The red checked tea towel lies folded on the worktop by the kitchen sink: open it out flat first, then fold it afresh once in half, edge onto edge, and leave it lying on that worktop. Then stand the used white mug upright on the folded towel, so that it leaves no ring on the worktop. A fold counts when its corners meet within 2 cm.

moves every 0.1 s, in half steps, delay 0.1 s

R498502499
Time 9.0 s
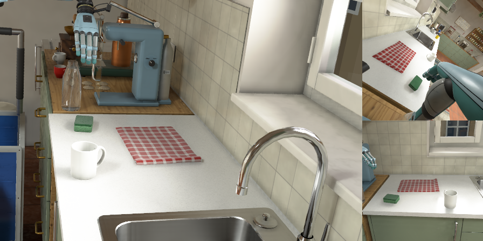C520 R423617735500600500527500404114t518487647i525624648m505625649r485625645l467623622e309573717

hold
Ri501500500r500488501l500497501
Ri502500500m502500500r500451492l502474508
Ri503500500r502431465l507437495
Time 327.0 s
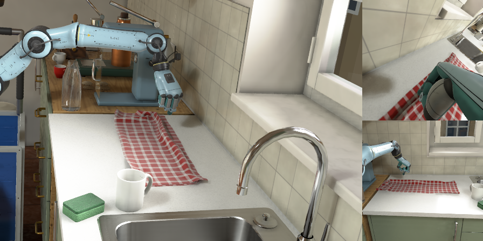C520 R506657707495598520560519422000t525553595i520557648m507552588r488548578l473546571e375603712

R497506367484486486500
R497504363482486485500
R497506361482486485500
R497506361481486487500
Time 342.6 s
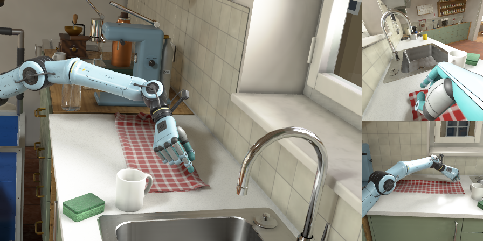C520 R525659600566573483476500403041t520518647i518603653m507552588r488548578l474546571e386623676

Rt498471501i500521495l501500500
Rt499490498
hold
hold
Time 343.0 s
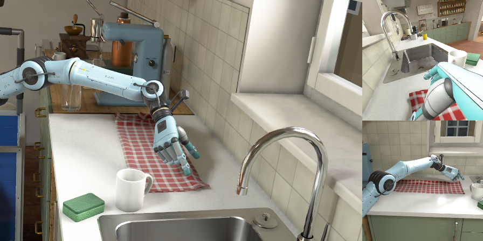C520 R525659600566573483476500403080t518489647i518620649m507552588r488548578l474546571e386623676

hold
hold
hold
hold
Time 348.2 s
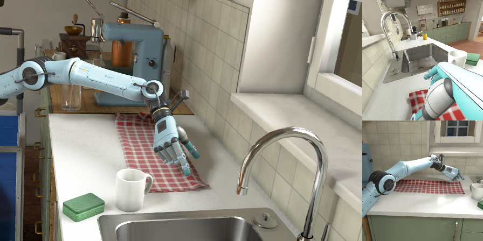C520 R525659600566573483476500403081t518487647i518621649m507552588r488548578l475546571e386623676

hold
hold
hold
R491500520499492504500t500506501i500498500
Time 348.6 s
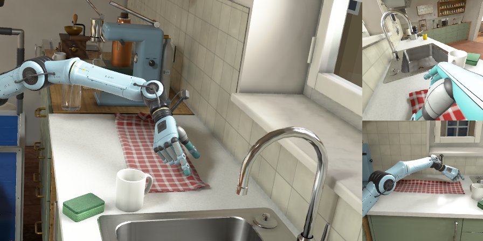C520 R525659600566573483476500403081t518487647i518621649m507552588r488548578l475546571e386623676

R485498541498482510500t500509501i500495500
R475494568497468514500t500511501i500493500
R473492582498462518500t500511500i500494499
R468492588497456520500t500511500
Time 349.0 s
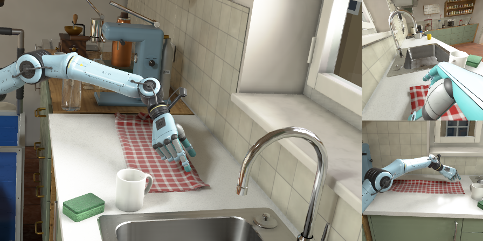C520 R522659609563577491489497401063t518500648i518610650m507552588r488548578l475546571e380615680

R468494593498456523500t500511500i500495499
R468494593498454523500t500510500i500493499
R470494593499456521500t500511500i500490500
R470494593497456520500t500510500i500490500
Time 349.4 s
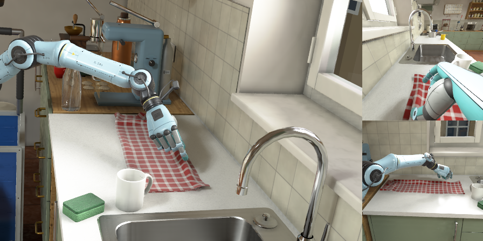C520 R517658625553584504514496401045t518514648i518601649m507552588r488548578l475546571e372605684

R470494593497456520500t500510500i500490500
R470494593496454522500t500509500i500490500
R470496593498454523500t500509500i500489500
R471498598497454520500t500509500i500489500
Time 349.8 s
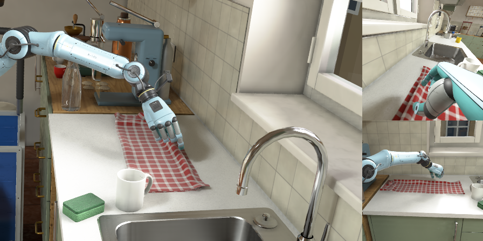C520 R513657639543590513536496407029t518525648i518590649m507552588r488548578l475546571e367600688

R470498600496454518500t500509500i500489500
R468498605493454512500t501499500i500498500
R469500610493452508500t501510497i501489497m500500499r500500499l500501499
R467502614492452505500t500501500i500498500m500500501r500500501l500501500
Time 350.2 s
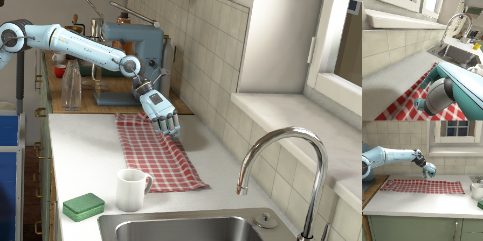C520 R507657658529594520561498421015t518533648i519578649m507552588r488548578l474546571e360594693

R467504614490452505500t499502501i499498501m500500501r500500501
R469506614490452505500t499500501i499500501
R469504614490452505500t501511497i501489497m500500499r500500498l501500499
R469504614492450505500t503525492i504475491m500500496r500500496l501500497
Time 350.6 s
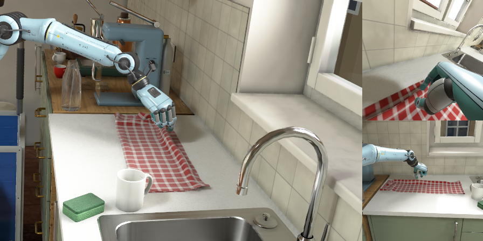C520 R503658674522596520578496437010t518536648i518575649m507552589r488548579l474547571e355591697

R467504614492450505500t500501500i500499500m500501500r500501500l501500500
R467506614492452505500t500502500i500499500m500500498r500501499l500500499
R469504614490452505500t499489503i498512503m500500502r500500502l500500502
R468506616490452505500
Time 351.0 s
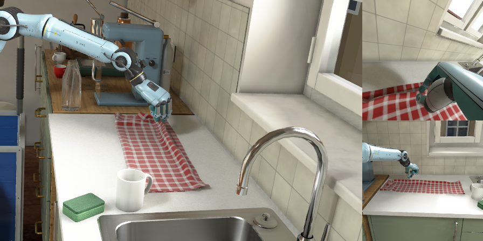C520 R497659695512597519593495464000t519544646i519567647m508552587r488548577l475547570e350587703

R468504616492452505500
R468506616492452505500
R468504616492452505500i500501501
R468502616492452505500
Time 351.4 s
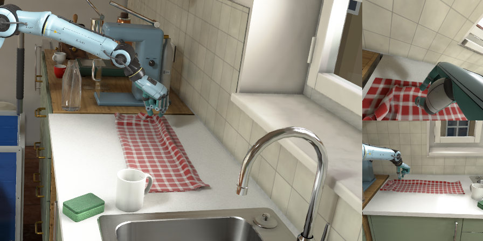C520 R493660711506599516599496487009t518537648i518574649m508552588r488548579l475547571e348586706

R470504612492454505500
R473504597492460505500
R479504575494468504500
R486502544497480503500
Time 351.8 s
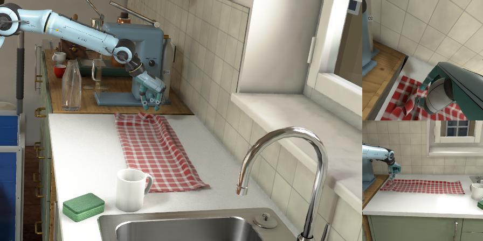C520 R488660729500599511599499512009t518537648i518575649m508552588r488548579l475547571e347586711

R492502523
hold
hold
hold
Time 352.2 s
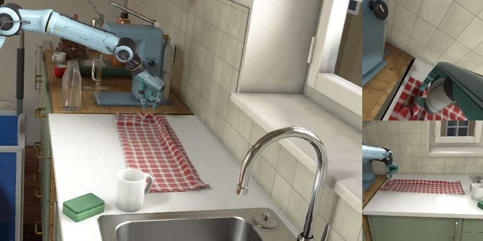C520 R487660733498599510598500519009t518537648i518575649m508552588r488548579l475547571e348586712

hold
Rt505502500i499504500m500500501
Rt531515497i499531501m499502520r500499506l500499501
Rt553537482i502560492m497532553r498511541l499500519
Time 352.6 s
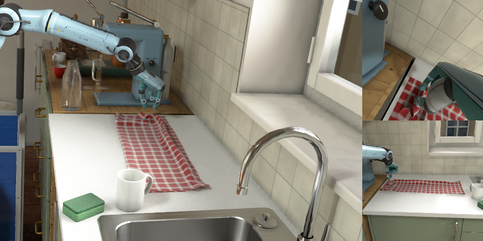C520 R487660733498599510598500518010t529540648i518585651m507551595r488547580l474547571e348586712

Rt552555463i507578473m494594551r493561563l491525547
Rt523563451i510555473m496624507r491614534l479577542
Rt495551457i510528480m501590477r494602498l476593508
Rt490528475i507509492r499554478l484563485
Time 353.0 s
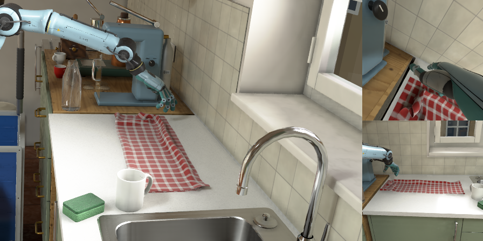C520 R487660733498599510598500518039t579612597i528663624m503673630r479652634l454618621e348586712

Rt494508494i502499501m502506494l497518490
Rt499491508i494477518m500480514r500492505l500502499
Rt492474516i489439531m500416523r502448520l502481511
Rt479459514i491408522m502382484r506398497l514433509
